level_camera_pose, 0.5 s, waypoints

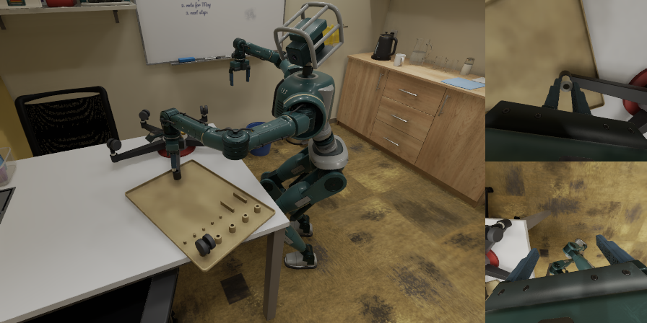R -21 501 1601, -1 100 0, 77 1 63, 110. L -292 631 926, -9 100 -2, -22 0 97, 22. Base. Camera 733, 0 56 83, 100 1 0
R495625650499600500577501563110 L427658481491600498478500597022 B500500500

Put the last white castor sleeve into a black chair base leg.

L430660482485599497478500597016
